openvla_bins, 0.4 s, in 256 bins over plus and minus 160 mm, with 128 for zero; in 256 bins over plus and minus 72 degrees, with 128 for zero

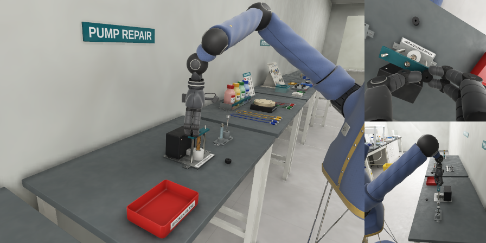R 42 47 951, -4 95 31, -18 30 -94, 12, tips 0 -18 158, 15 16 159, -15 16 160. Camera 1289, 4 -95 -31

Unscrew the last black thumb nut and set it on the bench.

126 128 128 131 59 105 1 128 128 128 128 128 128 128 128 128
